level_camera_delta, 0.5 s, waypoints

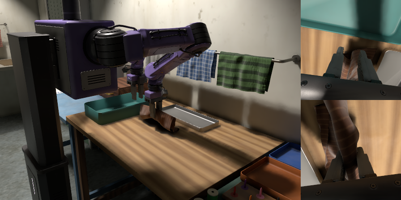R 23 464 1167, 2 100 1, -79 2 -61, 27. L -72 415 1296, 0 100 0, 79 0 61, 31. Base. Camera 536, 0 32 95, 100 1 0

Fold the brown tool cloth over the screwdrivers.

R475452481505500494498 L500500500499500500500 B500500500
